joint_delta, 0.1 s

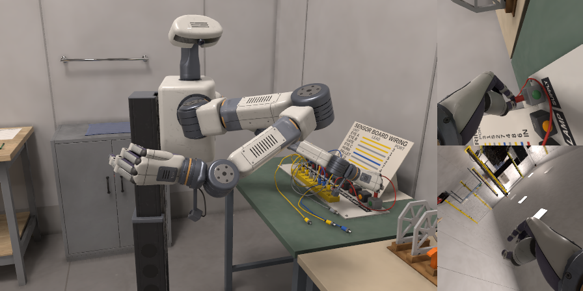R joints 104 26 103 125 -48 47 -135, -101 -525 452, -76 60 25, -60 -79 8, 12, tips 15 28 125, 15 66 125, 6 44 74, -10 40 66, -22 39 59. L joints 63 4 -86 40 0 -36 18, 805 76 87, 62 55 -56, -66 75 -1, 0, tips 13 -37 125, 17 -53 126, 6 -44 66, -10 -40 59, -21 -39 53. Torso joints 816. Base. Camera 58 -1311 710, 6 96 -29, 100 -7 0

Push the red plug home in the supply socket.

R501496500501501503498501t500500500i500500500m500500500r500500500l500500500 L497498499490507506496501t503485495i502514495m500500501r500499501l500500500 B500500500
